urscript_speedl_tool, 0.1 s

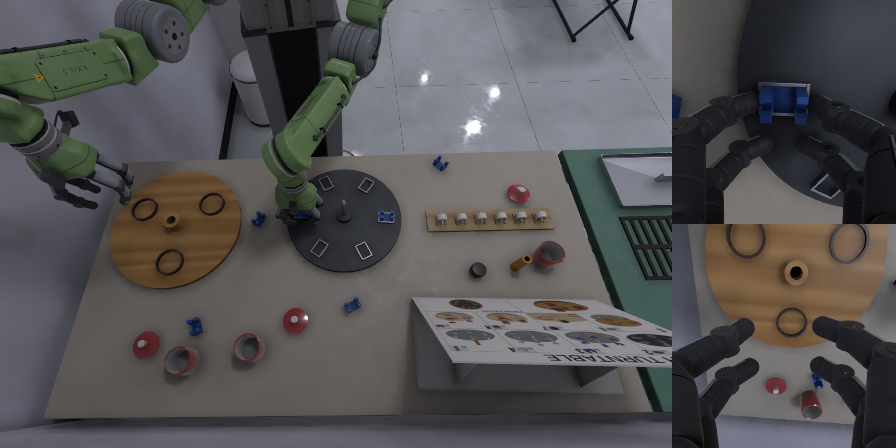R -462 534 327, 0 100 0, 99 0 15, 44, tips 18 -30 147, 18 30 146, -18 30 146, -18 -30 146. L -112 739 376, -2 100 0, 100 2 -7, 34, tips 18 24 147, 18 -26 147, -18 -16 145, -18 18 145. Base. Camera 774, -3 90 43, 100 3 0

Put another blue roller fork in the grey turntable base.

speedl(in_tool([0.000, 0.000, 0.000, 0.00, 0.00, 0.00]), a=5) # right
rq_move(167) # right
set_thumb([0.000, 0.000, 0.000]) # right
set_index([0.000, 0.000, 0.000]) # right
set_middle([0.000, 0.000, 0.000]) # right
set_ring([0.000, 0.000, 0.000]) # right
speedl(in_tool([0.000, -0.005, -0.085, 0.00, 0.00, 0.00]), a=5) # left
rq_move(164) # left
set_thumb([0.000, 0.021, 0.000]) # left
set_index([0.000, -0.011, -0.002]) # left
set_middle([0.000, -0.035, 0.010]) # left
set_ring([0.000, 0.035, 0.010]) # left
set_base([0.000, 0.000, 0.00])
